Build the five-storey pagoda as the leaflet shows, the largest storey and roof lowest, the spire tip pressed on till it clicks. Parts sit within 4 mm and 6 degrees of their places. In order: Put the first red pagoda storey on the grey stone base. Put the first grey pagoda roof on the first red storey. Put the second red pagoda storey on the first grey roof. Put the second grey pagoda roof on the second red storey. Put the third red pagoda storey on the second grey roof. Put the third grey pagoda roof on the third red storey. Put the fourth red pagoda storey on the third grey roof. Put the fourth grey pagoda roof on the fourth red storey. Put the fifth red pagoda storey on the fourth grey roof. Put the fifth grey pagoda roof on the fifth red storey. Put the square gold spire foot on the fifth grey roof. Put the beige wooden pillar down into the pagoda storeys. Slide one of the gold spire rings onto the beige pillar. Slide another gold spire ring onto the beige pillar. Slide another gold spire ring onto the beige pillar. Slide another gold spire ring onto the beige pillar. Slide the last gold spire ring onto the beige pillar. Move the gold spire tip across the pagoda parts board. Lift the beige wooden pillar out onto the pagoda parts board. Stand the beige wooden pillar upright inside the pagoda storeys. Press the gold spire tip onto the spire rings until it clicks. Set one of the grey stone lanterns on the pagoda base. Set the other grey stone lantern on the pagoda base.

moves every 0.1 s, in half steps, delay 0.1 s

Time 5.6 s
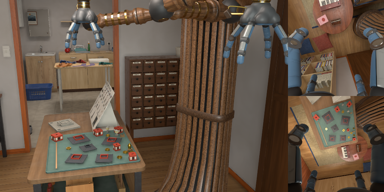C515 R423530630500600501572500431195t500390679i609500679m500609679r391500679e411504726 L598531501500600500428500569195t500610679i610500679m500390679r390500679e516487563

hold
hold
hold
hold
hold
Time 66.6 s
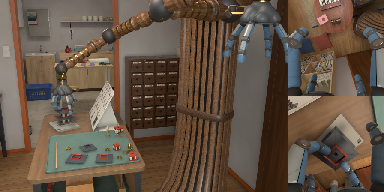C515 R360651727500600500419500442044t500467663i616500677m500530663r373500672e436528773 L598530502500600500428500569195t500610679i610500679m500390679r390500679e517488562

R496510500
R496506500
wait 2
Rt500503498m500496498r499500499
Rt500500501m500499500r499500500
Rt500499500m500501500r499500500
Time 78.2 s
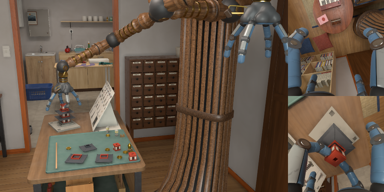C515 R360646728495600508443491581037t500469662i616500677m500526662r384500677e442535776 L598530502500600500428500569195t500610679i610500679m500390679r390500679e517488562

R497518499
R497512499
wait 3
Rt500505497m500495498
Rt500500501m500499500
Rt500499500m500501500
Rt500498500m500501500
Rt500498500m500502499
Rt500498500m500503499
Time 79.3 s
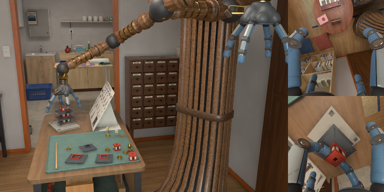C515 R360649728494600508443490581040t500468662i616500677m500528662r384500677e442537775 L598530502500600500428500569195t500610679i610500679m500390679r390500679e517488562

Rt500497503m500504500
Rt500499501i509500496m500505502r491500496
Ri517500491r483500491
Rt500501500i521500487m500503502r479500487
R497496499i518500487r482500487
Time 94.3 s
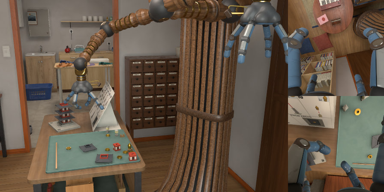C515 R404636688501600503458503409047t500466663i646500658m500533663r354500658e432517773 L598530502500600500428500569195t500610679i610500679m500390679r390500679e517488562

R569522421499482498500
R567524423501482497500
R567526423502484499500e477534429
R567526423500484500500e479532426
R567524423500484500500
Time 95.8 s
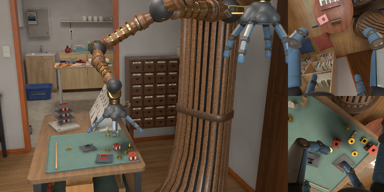C515 R462655623500600507506507400047t500466663i646500658m500533663r354500658e425546708 L598530502500600500428500569195t500610679i610500679m500390679r390500679e517488563

R566524428497484499500e531524407
R560522434499486498500
R551518442500488500500
R541516453498490501500
R534518464497492499500
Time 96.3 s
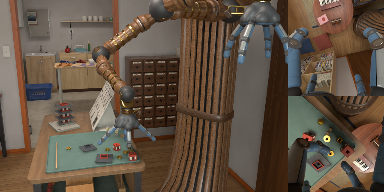C515 R479661604499600507520508402047t500466663i646500658m500533663r354500658e434552684 L598530502500600500428500569195t500610679i610500679m500390679r390500679e517488563

R522516475497494499500
R513514487
R506510494500498500500
hold
hold
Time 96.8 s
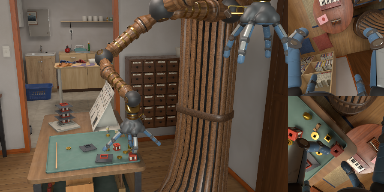C515 R485665597498600507525507403047t500466663i646500658m500533663r354500658e439555677 L598530502500600500428500569195t500610679i610500679m500390679r390500679e517488563

hold
hold
R499500503
R502498503
hold
hold
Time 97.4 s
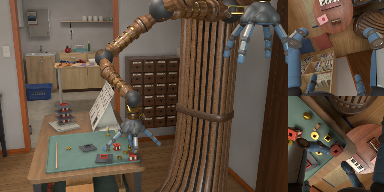C515 R485665597498600507525507403047t500466663i646500658m500533663r354500658e438555677 L598530502500600500428500569195t500610679i610500679m500390679r390500679e517488563

hold
R498514504m500499499
R499528506t500502499i498500502m500496498r501500501e510508494
R499540506497502499500t500502500i500500499m500497500r500500499e514512491
R498542504t500501500i499500500m500499500
R500532504t500502498i497500502m500497498r502500501
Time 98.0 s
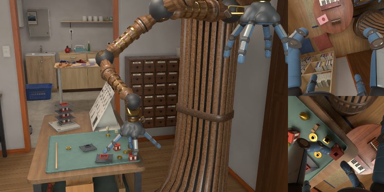C515 R485671598498600506524507403043t500468663i644500659m500531662r356500659e441558677 L598530502500600500428500569195t500610679i610500679m500390679r390500679e517488563

R499522503t500499500i502500499m499500500r497500497
Rt500500501i501500500m500498499r496500496
Rt500502499i495500505m500495498r498500498
Rt500504498i492500506m500493497r503500502
Rt500501500i502500498m500502502r491500492
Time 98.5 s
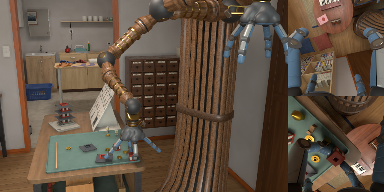C515 R485675598499600506524506403040t500469662i644500659m500528661r361500663e442559677 L598530502500600500428500569195t500610679i610500679m500390679r390500679e517488563

R499502503
Rt500501500i505500496m500500501r491500492
Rt500505498i496500503m500492496r500500499
R498500501t500500501i498500502m500500501
Rt500499501i502500498m500501501r496500496
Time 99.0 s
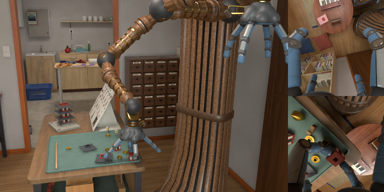C515 R485675598499600506524506403035t500472662i644500659m500526661r358500661e442559677 L598530502500600500428500569195t500610679i610500679m500390679r390500679e517488563

Rt500503498i500500499m500496498r495500496
Rt500507496i495500504m500489494r498500499
R498496501t500509495i493500506m500487492r504500503
R498484501t500507496i494500504m500489493r508500506
R500470500t500508496i495500504m500489493r508500506
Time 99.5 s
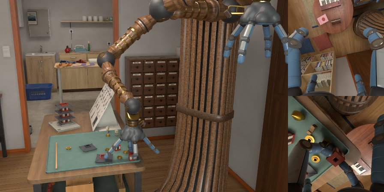C515 R485675598499600506524506403032t500473661i636500666m500525661r361500663e442559677 L598530502500600500428500569195t500610679i610500679m500390679r390500679e517488563

R501458497i496500503r508500506
R499458498i493500504m500488493r508500505
R500468500t500507496i496500502r505500503
R500482500i498500501
R498492501i495500503r504500502
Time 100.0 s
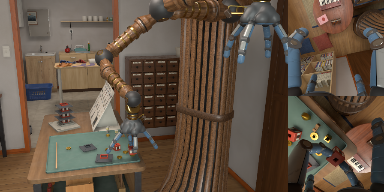C515 R485665597499600506524506403032t500474661i627500672m500525661r373500672e438555678 L598530502500600500428500569195t500610679i610500679m500390679r390500679e517488563

hold
Rr505500502
Ri497500501r504500502
R498500504r505500502
R489494509500498500500i498500501r505500502
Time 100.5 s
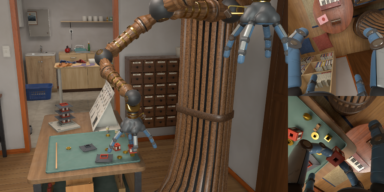C515 R485664597499600506524506403032t500474661i621500675m500525661r379500675e438555678 L598530502500600500428500569195t500610679i610500679m500390679r390500679e517488563

R475488520i496500502e484484508
R458484538500496500500e472476527
R441484553500496500500e466474547
R429480564500494500500e461470562
R423478569500494500500e458464569
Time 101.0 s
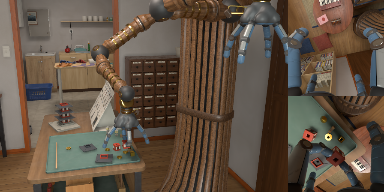C515 R475660607498600506527506404032t500474661i617500677m500525661r383500676e432550686 L598530502500600500428500569195t500610679i610500679m500390679r390500679e517488563

R418478573502494499500e462460571
R418478573502494499500e466456571
R420478572502494499500e469454571
R420480572502494499500e474454571
R419478570500494500500e477452569
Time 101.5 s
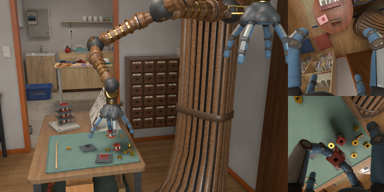C515 R453653627498600505534506406031t500474661i617500677m500525661r383500676e421539708 L598530502500600500428500569195t500610679i610500679m500390679r390500679e517488563

R418478573500494500500e481450568
R418480573502494499500e486450568
R418480573502494499500e490450563
R418480573500494500500e493450564
R421480573500494500500e496452561
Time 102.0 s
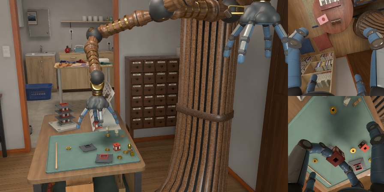C515 R430647646498600505539506408031t500474661i617500677m500525661r383500676e417525729 L598530502500600500428500569195t500610679i610500679m500390679r390500679e517488563

R422480575500494500500e499452559
R420480576500496500500
R421482578502496499500
R424484578502494499500
R425484580500494500500e509460549
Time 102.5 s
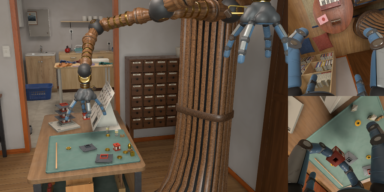C515 R409641667498600505544506410031t500474661i617500677m500525661r383500676e417512747 L598530502500600500428500569195t500610679i610500679m500390679r390500679e517488562

R426486582500494500500e512460549
R428486581500494500500e515462550
R427486583500494500500e515470543
R430488584500494500500e518474543
R431488586500494500500e518478540
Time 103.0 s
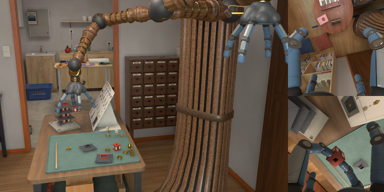C515 R390636690498600504550505413031t500474661i617500677m500525661r383500676e421503761 L598530502500600500428500569195t500610679i610500679m500390679r390500679e517488562

R431490586500494500500e518482536
R431490586501494502500e516484533
R433490582499494503500e517488532
R436490578498496501500e513492525
R443492571500496500500
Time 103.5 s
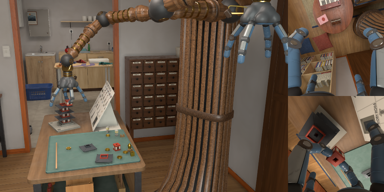C515 R370632715497600503555505417031t500474661i617500677m500525661r383500676e427498772 L598530502500600500428500569195t500610679i610500679m500390679r390500679e517488562

R453500560500496500500
R461504548501496502500
R470512535
R481514519
R489514509
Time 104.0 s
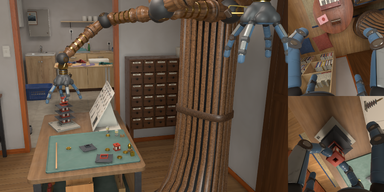C515 R361633727496600504557505418031t500474661i617500677m500525661r383500676e429501775 L598530502500600500428500569195t500610679i610500679m500390679r390500679e517488562

hold
R497506499
hold
hold
hold
R496504500499498498500
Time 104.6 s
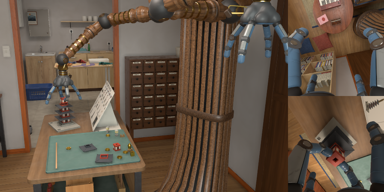C515 R361634728496600504557505418031t500474661i617500677m500525661r383500676e429502775 L598530502500600500428500569195t500610679i610500679m500390679r390500679e517488562

R494506499
Re497492495
hold
hold
hold
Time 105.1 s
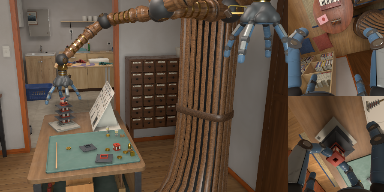C515 R360634727497600503558505419031t500474661i617500677m500525661r383500676e428502774 L598530502500600500428500569195t500610679i610500679m500390679r390500679e517488562

hold
R495504503499502498500
R495512503
R497520502
R497522499
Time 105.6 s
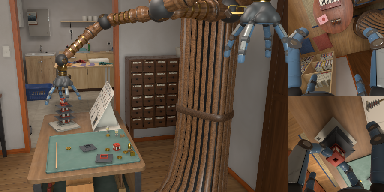C515 R360636728497600503557504418031t500474661i617500677m500525661r383500676e429503774 L598530502500600500428500569195t500610679i610500679m500390679r390500679e517488562

R497518499
R497512499
hold
R498506501
hold
Rt500505498i499500500m500490495r501500500
Rt500502499m500497498
Rt500499500i501500500m500501500r499500500
Rt500499500i501500500r499500500
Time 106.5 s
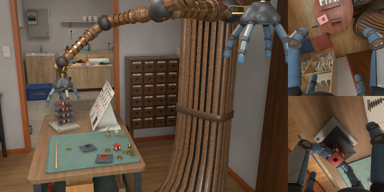C515 R360638728497600503557504418032t500473661i616500677m500525661r384500677e429505773 L598530502500600500428500569195t500610679i610500679m500390679r390500679e517488562

Rt500498500m500502500
Rt500498500m500502500
Rt500497500m500503500
Ri502500499m500503500r498500499
Ri515500492m500503501r485500492
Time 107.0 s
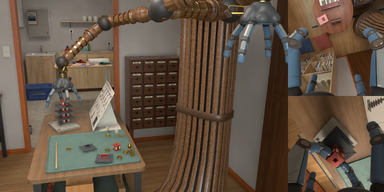C515 R360639728497600503557504418039t500469662i618500677m500529662r383500676e429505773 L598530502500600500428500569195t500610679i610500679m500390679r390500679e517488562

Rt500499501i517500490m500503501r480500489
R496500500i514500491r481500488
R496488500i506500495r487500490
R499476498i514500488r495500495
R505470490r491500492
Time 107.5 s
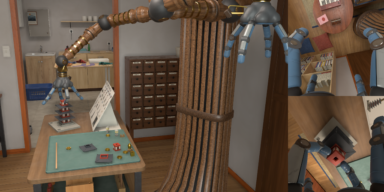C515 R360636728497600503557504418044t500468663i632500669m500532662r362500664e429504774 L598530502500600500428500569195t500610679i610500679m500390679r390500679e517488562

R514472477499502498500i513500489r493500494
R527482457499506498500r493500494e491468494
R542494436499508498500i508500493r495500496
R551498419500510500500i505500496
R556500413500510500500
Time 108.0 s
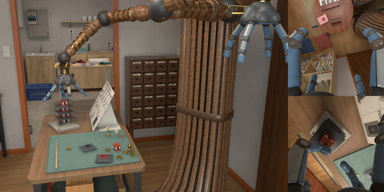C515 R370630714497600503552504415044t500468663i646500658m500532662r355500658e427497772 L598530502500600500428500569195t500610679i610500679m500390679r390500679e517488562

R560504411499510498500e481494470
R560508411498510497500e478502462
R558514412499510498500e478508462
R558520412499512498500e478516457
R558522412499512498500e478526450
